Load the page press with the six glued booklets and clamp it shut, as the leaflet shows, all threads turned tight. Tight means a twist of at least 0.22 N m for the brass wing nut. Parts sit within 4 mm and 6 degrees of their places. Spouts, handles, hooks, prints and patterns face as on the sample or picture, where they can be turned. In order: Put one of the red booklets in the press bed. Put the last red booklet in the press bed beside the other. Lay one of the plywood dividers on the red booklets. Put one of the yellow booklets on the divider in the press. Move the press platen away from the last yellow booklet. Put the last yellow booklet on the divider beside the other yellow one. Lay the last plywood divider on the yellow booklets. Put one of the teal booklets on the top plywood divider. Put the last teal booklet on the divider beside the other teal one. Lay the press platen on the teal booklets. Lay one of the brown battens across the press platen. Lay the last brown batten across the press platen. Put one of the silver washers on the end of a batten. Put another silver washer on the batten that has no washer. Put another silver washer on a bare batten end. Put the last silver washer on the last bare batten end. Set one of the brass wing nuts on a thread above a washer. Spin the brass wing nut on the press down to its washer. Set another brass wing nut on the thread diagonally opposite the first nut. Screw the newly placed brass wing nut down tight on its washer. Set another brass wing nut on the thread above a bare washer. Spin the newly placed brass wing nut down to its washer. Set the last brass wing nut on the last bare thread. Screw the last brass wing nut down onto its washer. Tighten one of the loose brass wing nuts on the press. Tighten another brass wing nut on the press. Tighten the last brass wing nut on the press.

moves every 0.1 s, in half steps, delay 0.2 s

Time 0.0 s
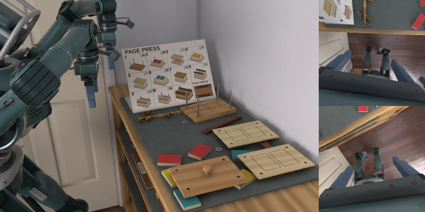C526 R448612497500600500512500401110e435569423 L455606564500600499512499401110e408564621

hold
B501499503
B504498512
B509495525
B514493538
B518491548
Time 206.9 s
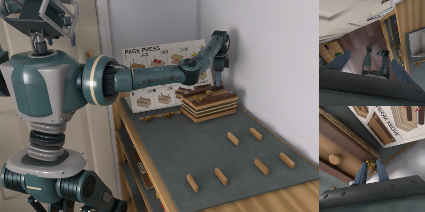C526 R565653619500600499520501598017e528613556 L386606641500600499596499473110e315563619

hold
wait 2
R500500500500540500500e502494498
R500500502500580500500
R500500502500594500500
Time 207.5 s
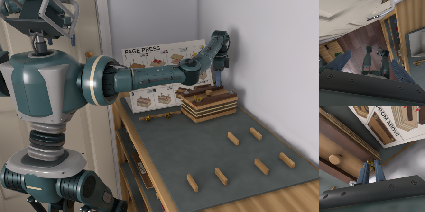C526 R565653619500600499539501592016e528612556 L386606641500600499596499473110e315563619

R500500502500594500500
R500500502500596500500
R500500502500596500500
R500500502500596500500
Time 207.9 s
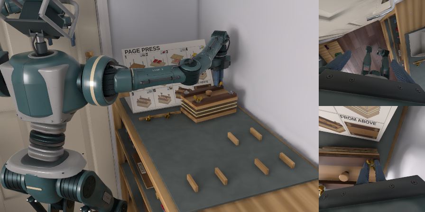C526 R565653619500600499590500544016e528613556 L386606641500600499596499473110e315563619

R500500502502596500500e502498500
R500500502502596500500
R500500502502596500500
R500500502500596500500
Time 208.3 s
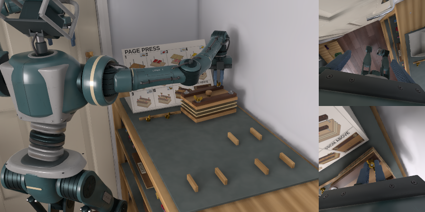C526 R565653619500600499599499483016e528613556 L386606641500600499596500473110e315563619

R500500502500596500500
R500500502502596500500
R500500502502596500500e502496498
R500500502502596500500
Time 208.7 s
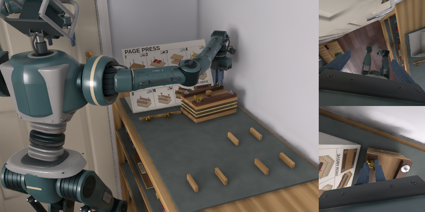C526 R565653619501600499563499423016e528614556 L386606641500600499596500473110e315563619

R502500502502596500500
R502500502502594502500
R500500500502592500500
R500500500500574500500
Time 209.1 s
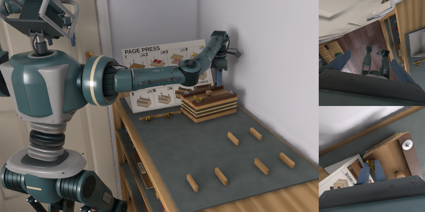C526 R565653619500600499489499401016e528614557 L386606641500600499596499473110e315563619

R500500500500552500500
R500500500500542500500
R500500500500542500500
R500500500500542500500
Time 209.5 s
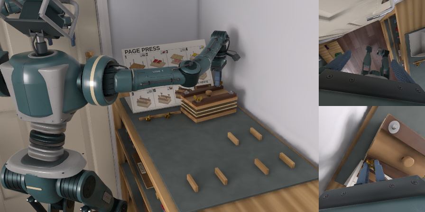C526 R565653619500600499455499411016e528615557 L386606641500600499596499473110e315563619

R500500500500496500500
hold
hold
hold
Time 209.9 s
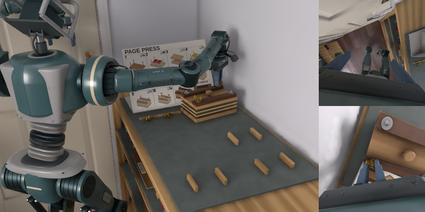C526 R565653619500600499450499414016e527615557 L386606641500600499596499473110e315563619

hold
R500500500500510500500
R500500500500520500500
R500500500500516500500
hold
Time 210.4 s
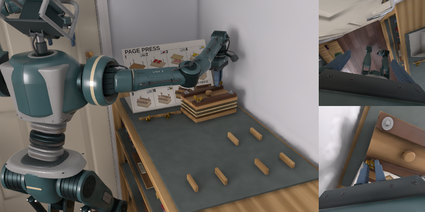C526 R565653619500600499444499417016e527615557 L386606641500600499596499473110e315563619

hold
R500500500500504500514
hold
hold
hold
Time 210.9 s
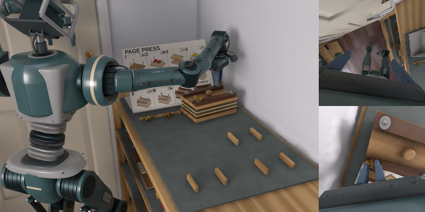C526 R565653619500600499442499419024e527615557 L386606641500600499596499473110e315563619

hold
hold
R498482500
R496466498500500500517
R480458492500498500500
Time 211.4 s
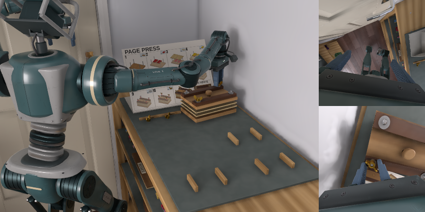C526 R565653619500600499441499419031e527615557 L386606641500600499596499473110e315563619

R458464482500496502500
R432478468500492502500
R412494458500490500500
R402500454500490500500e512504420
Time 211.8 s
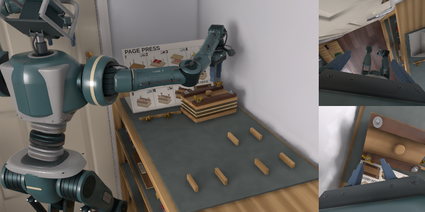C526 R557644615500600499444499417048e529615550 L386606641500600499596499473110e315563619

R400502454500490502500e508494428
R398504454498488502500
R398504454498488502500
R398502454500488502500
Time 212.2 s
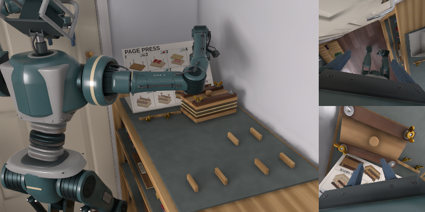C526 R538644606501600499450500414048e531614535 L386606641500600499596499473110e315563619

R398502452500490504500
R400502454498490504500
R400504454498488502500
R398504454500488502500
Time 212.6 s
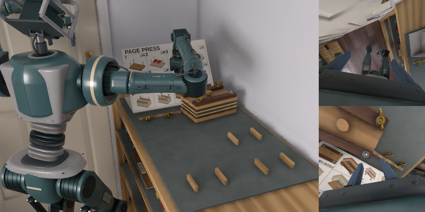C526 R516645596500600499457500410048e531612526 L386606641500600499596499473110e315563619

R400506454500490502500
R408520458500490502500
R420536464498490502500
R442554476
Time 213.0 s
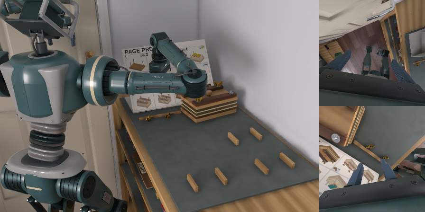C526 R495646586501600499465500406048e531612523 L386606641500600499596500473110e315563619

R466564486500496502500
R486556494
R496540498
R500522500
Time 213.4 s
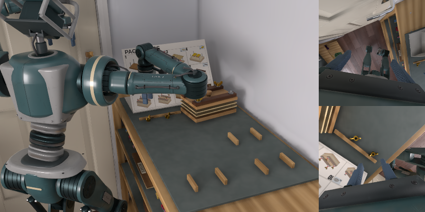C526 R485659581500600499469499405048e531613523 L386606641500600499596500473110e315563619

R500508502
hold
R500500500
hold
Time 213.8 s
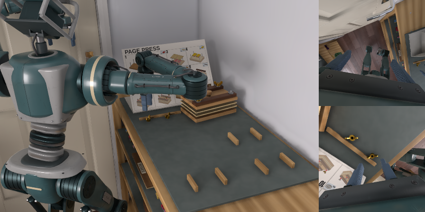C526 R484662581500600499469499405048e530613522 L386606641500600499596499473110e315563619

hold
R500516498
R502532498
R502544498
R502548498
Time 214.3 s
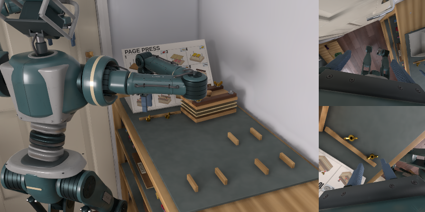C526 R485665581500600499469499405048e530613522 L386606641500600499596499473110e315563619

R502542498
R500528498
R500512498
hold
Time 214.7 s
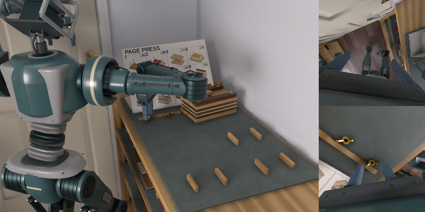C526 R485674580500600499469499405048e530614521 L386606641500600499596499473110e315563619

R500500500
R500500500498500500488
hold
hold
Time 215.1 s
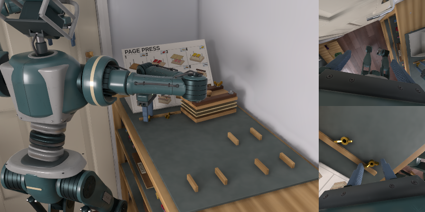C526 R485674580500600498469498405042e530614521 L386606641500600499596499473110e315563619

hold
R500500500500500500493
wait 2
R500486500
R500468502502500500500
R506452504502496498500
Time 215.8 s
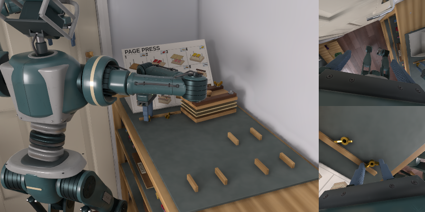C526 R485674580500600498469498405039e530614521 L386606641500600499596499473110e315563619

R516442508502492498500
R540442518500480500500
R562448528500468500500
R576454534500460500500
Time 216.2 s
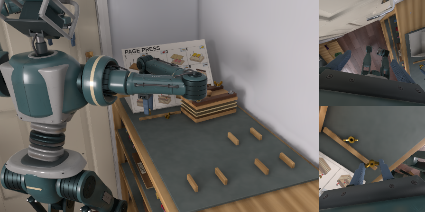C526 R487663582501600500474500403039e530612520 L386606641500600499596499473110e315563619

R582456538500458500500
R584456538500458500500
R586458538500456498500
R582460536500456498500
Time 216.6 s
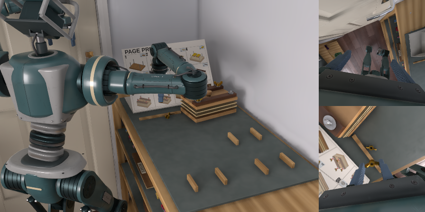C526 R504653589499600499503499400039e530612521 L386606641500600499596499473110e315563619

R578462536502460498500e506502534
R566470530502466498500e502500530
R552480524500472498500e504500526
R532498514500482498500e500502514
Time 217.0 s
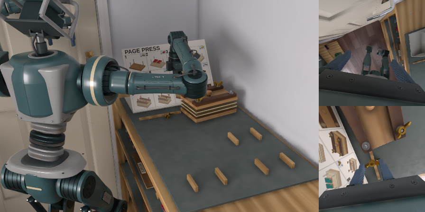C526 R521644597499600500533500406039e531613527 L386606641500600499596499473110e315563619

R516514508500492498500
R506514502
R502506502
hold
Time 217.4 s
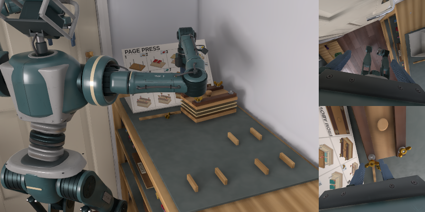C526 R528645600500600499543499410039e531613529 L386606641500600499596499473110e315563619

hold
hold
R500502500
R500504500500498500500
R500506500
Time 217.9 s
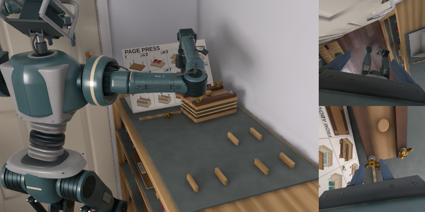C526 R528645600500600499543499410039e531613529 L386606641500600499596499473110e315563619

R502508500
R502510500
R500510500498498498500
R500510500
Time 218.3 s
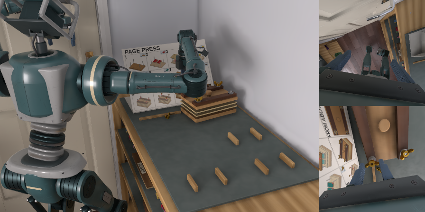C526 R528647600500600499544499410039e531613529 L386606641500600499596499473110e315563619

R500510502
R500508500
R500508500
hold
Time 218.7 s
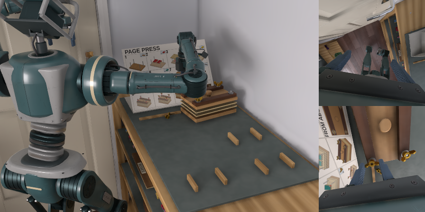C526 R528649600501600498545498411039e531614529 L386606641500600499596499473110e315563619

R500502500
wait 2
R514508506500500502510
R524514514
R524514526502502500500
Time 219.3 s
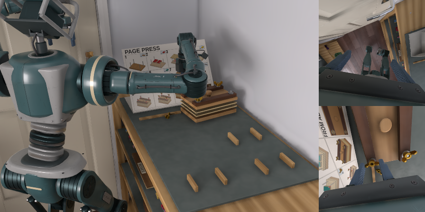C526 R528650601500600498545498411040e531614529 L386606641500600499596499473110e315563619

R504506530502500500491
R488498508
R480498480
R470500472
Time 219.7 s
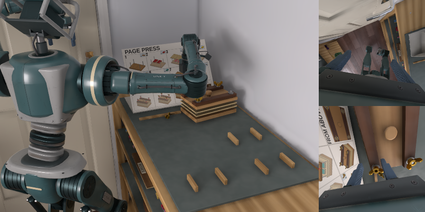C526 R530651605500600499545499411040e531615532 L386606641500600499596499473110e315563619

R460500480
R458500496
R462500510
R472500522
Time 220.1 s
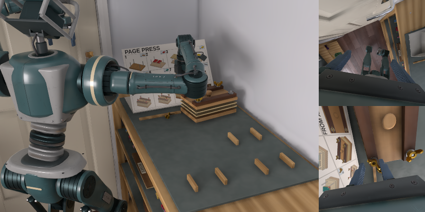C526 R524651601500600499545499411040e531614529 L386606641500600499596499473110e315563619

R486500530
R502500536
R516500538
R530500530500500500500
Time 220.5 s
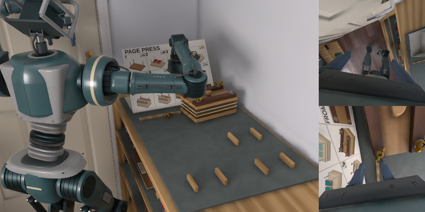C526 R520652606500600499545499411040e531617535 L386606641500600499596499473110e315563619

R540500518
R542500504
R538500492
R528500478
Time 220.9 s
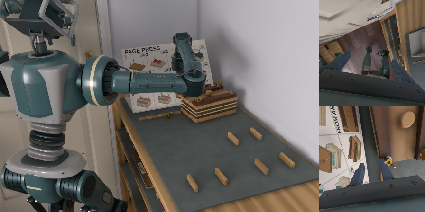C526 R526652611500600499545499411040e531618539 L386606641500600499596499473110e315563619

R516500470
R500500464
R484502464
R470502470
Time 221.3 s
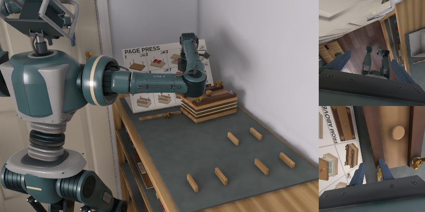C526 R530652605500600499545499411040e531616533 L386606641500600499596499473110e315563619

R460500480
R458500494
R462500506
R470500520
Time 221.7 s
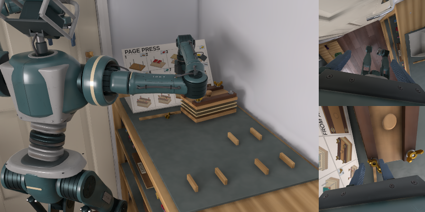C526 R524652601500600499545499411040e531615529 L386606641500600499596499473110e315563619

R484500530
R500500536
R514500538
R528502532
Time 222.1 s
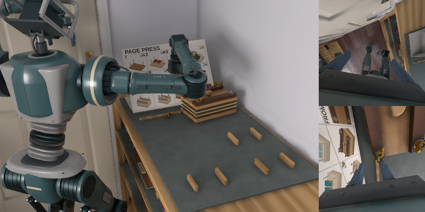C526 R519652605500600499545499411040e531617535 L386606641500600499596500473110e315563619

R538502520
R542500506
R540500494
R530500480
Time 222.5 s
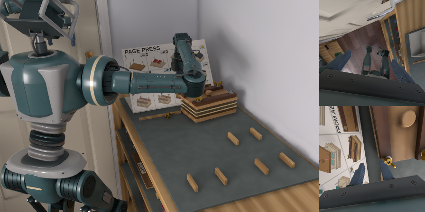C526 R526652611500600499545499411040e531618539 L386606641500600499596499473110e315563619

R518500470
R502500464
R486500464
R472502468
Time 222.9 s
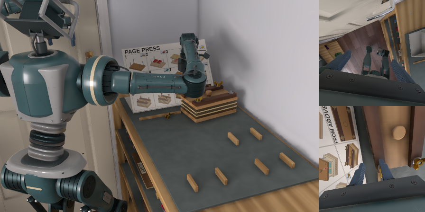C526 R531652607500600499545499411040e531616533 L386606641500600499596499473110e315563619

R462500478
R456500492
R460500506
R470500520
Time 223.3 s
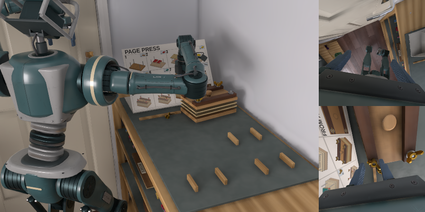C526 R524652601500600499545499411040e531615529 L386606641500600499596499473110e315563619

R482500530e500506534
R498500536e500504534
R512500538
R528500530
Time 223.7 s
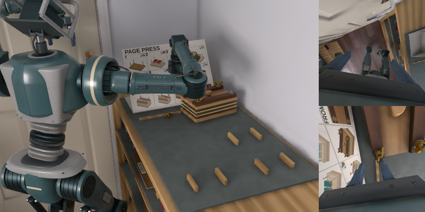C526 R519652605500600499545499411040e531616535 L386606641500600499596500473110e315563619

R536500522
R526500512
R510502504
hold
